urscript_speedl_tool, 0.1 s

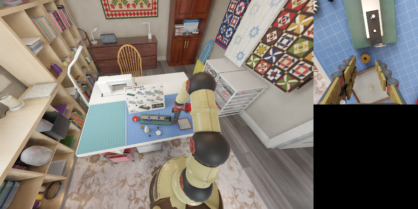R 184 902 555, 0 100 0, 18 0 98, 42. Camera 988, 0 77 64, 100 0 0

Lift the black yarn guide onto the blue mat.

speedl(in_tool([0.047, 0.002, -0.136, -0.01, 0.02, 1.69]), a=5)
rq_move(173)
